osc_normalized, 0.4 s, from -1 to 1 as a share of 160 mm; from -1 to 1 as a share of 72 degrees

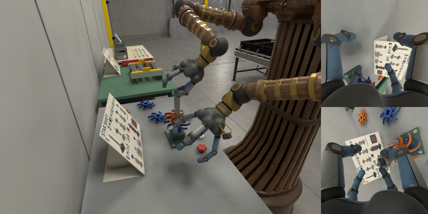R 659 12 326, 59 -38 -72, -8 86 -51, 81, tips 0 -63 179, 39 -3 180, -3 38 179, -62 0 179. L 689 296 199, 71 -4 -70, 54 68 50, 142, tips 0 82 178, 79 0 179, 0 -80 179, -67 0 179. Base. Camera 882 818 669, -16 -87 -48, -98 21 -6

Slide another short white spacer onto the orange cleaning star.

[0.000, 0.000, -0.334, 0.000, 0.000, 0.000, 0.33, 0.000, 0.000, 0.000, 0.000, 0.000, 0.000, 0.000, 0.000, 0.000, 0.000, 0.000, 0.000, 0.000, 0.000, 0.000, 0.000, 0.000, 0.000, -0.45, 0.000, 0.000, 0.000, 0.000, 0.000, 0.000, 0.000, 0.000, 0.000, 0.000, 0.000, 0.000, 0.000, 0.000, 0.000]
